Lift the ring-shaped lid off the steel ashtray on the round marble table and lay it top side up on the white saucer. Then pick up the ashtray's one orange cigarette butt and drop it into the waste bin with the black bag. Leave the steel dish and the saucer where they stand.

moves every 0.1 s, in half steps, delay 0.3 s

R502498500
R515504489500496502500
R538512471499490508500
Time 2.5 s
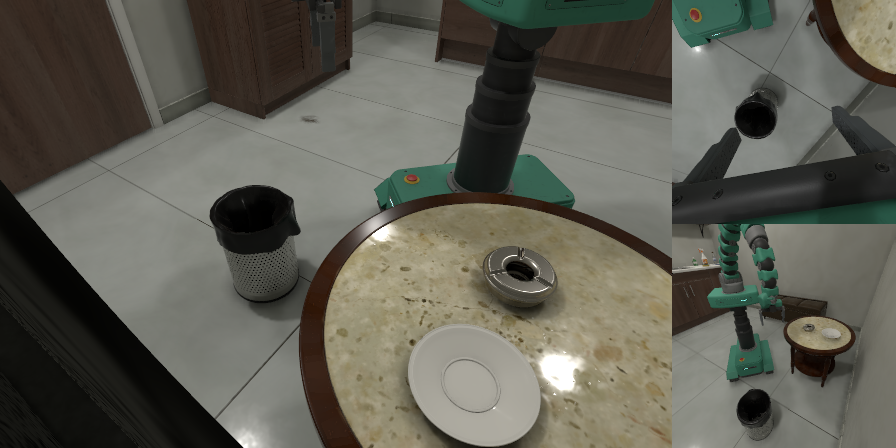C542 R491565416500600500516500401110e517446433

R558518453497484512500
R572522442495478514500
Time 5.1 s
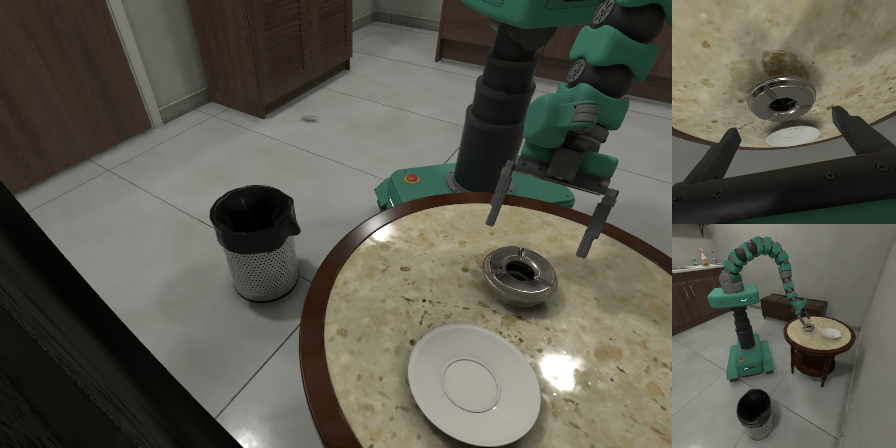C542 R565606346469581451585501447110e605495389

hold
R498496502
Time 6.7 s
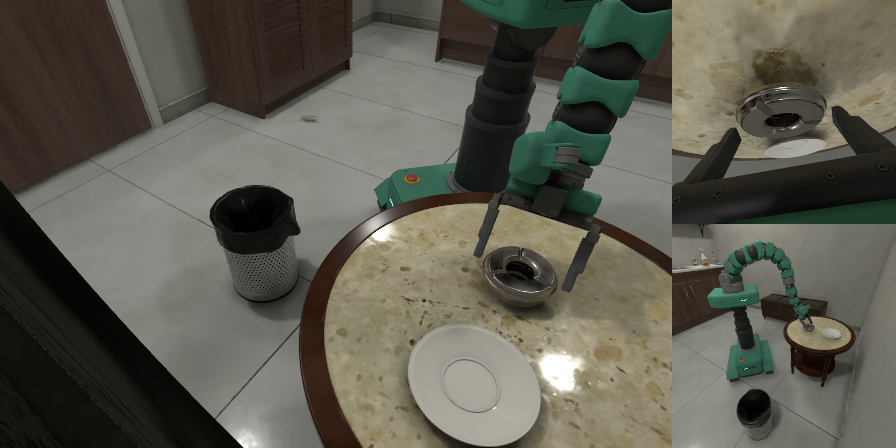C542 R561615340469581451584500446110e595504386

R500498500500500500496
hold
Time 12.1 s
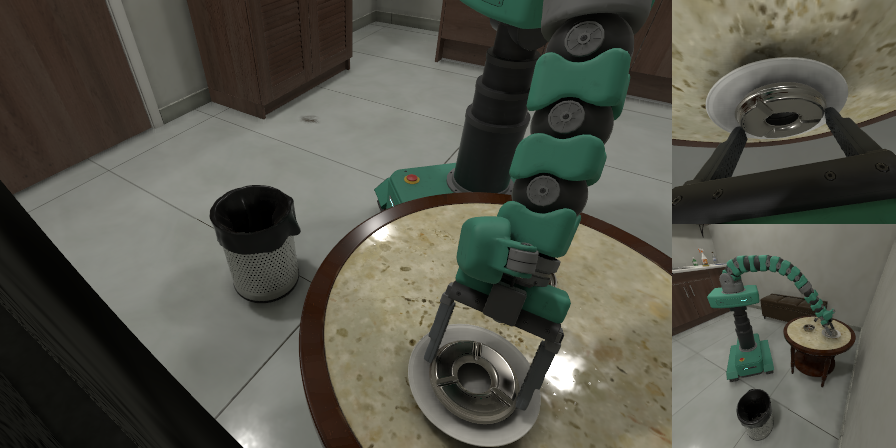C542 R534617301469581451584500446095e565516369

hold
hold
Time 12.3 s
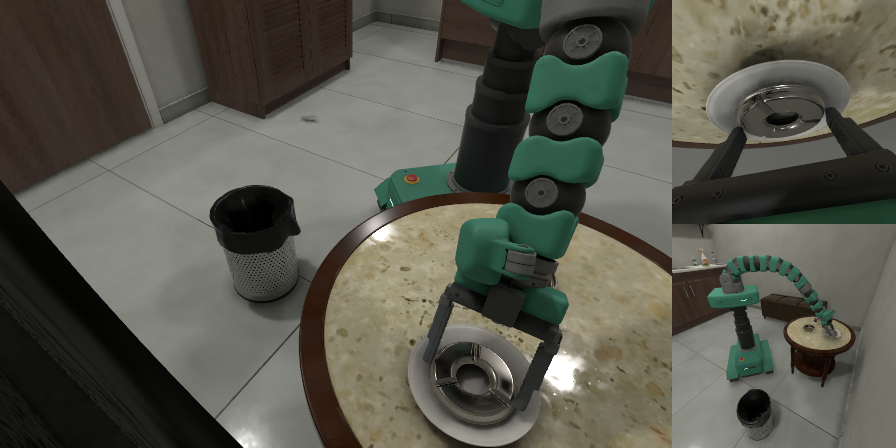C542 R534617301469581451584500446106e564516370

hold
R502476502500492500500
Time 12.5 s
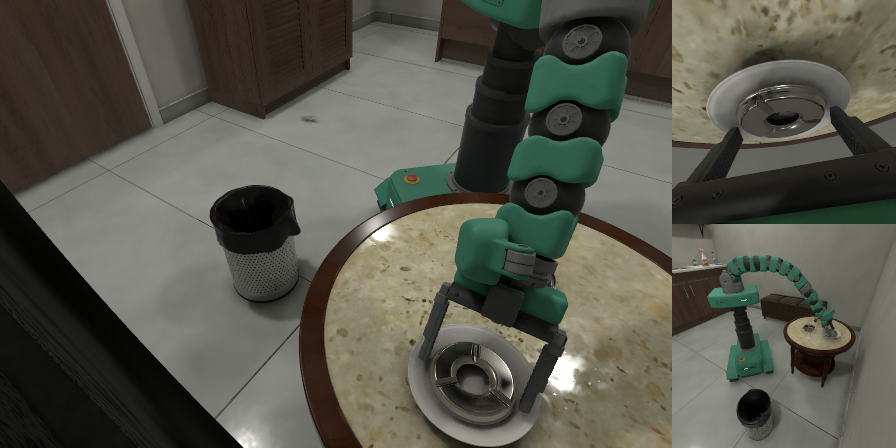C542 R534617301469581451584500446106e564516370

R504456504500482500460
R507450509500474500460
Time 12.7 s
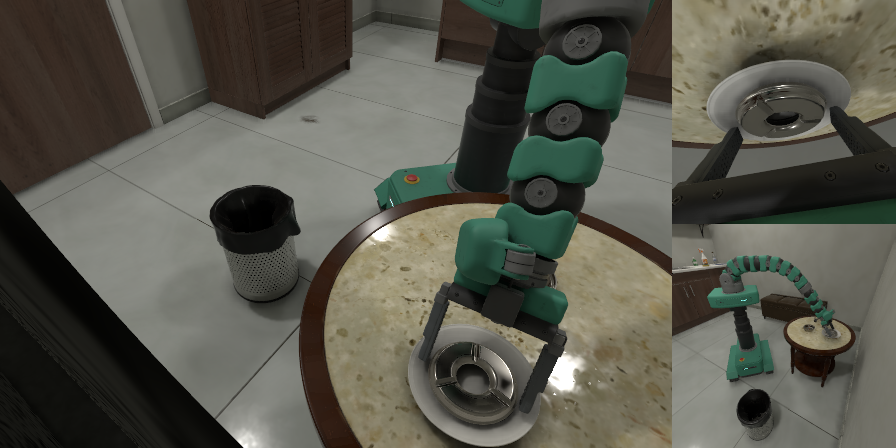C542 R533617301469581451584500446106e564516370

R511456513500468500460
R514466521500470498460
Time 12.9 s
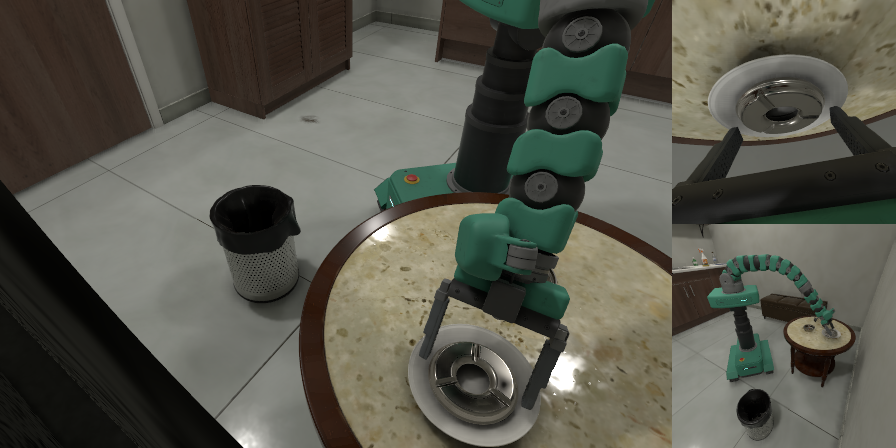C542 R534613301472581449588500452102e563511370

R516480529502474498464e488474521
R518482529500474500500e492478525
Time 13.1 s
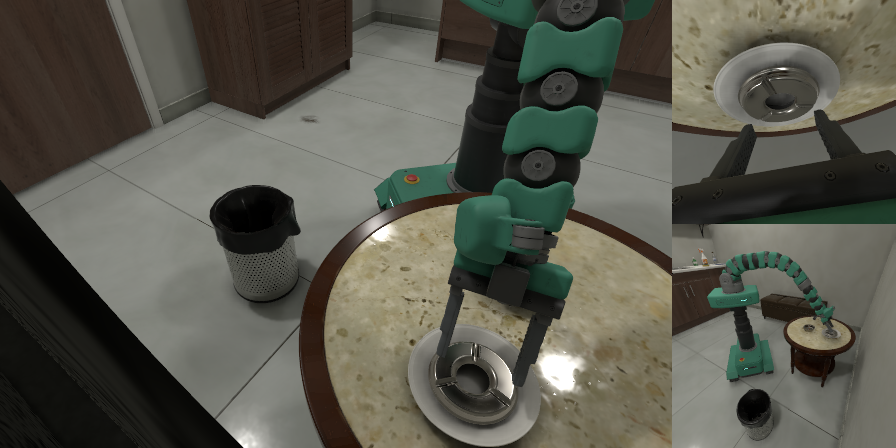C542 R535609302476581446591500460065e561508371

R529488542500466500500
R530490550500462500500
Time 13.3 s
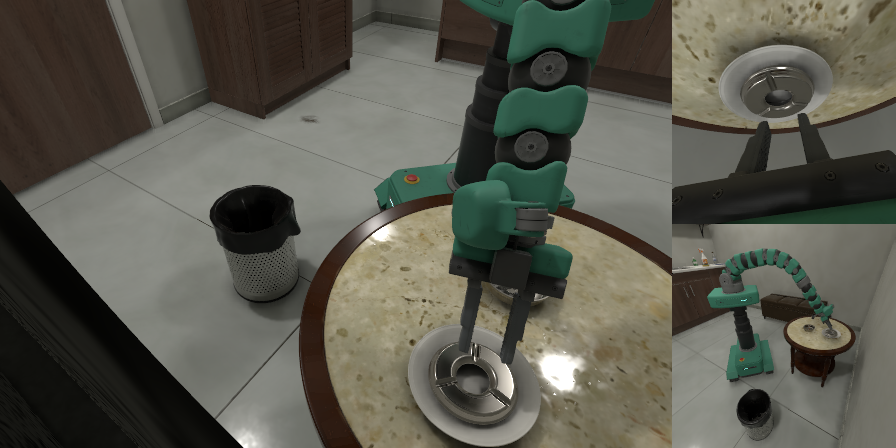C542 R536606304483582445596500470026e558502374

R530494544500462500500
R523496540502464500500
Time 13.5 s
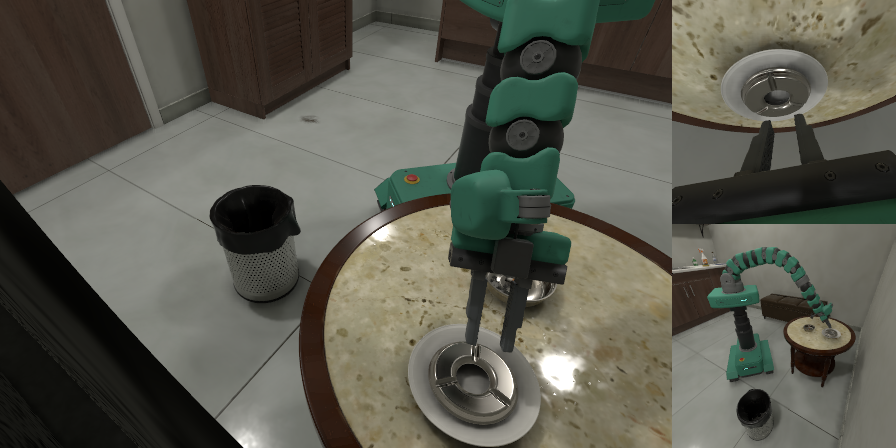C542 R537605307487581443598500478026e558501375

R522496542502464498500
R522498546502464498500
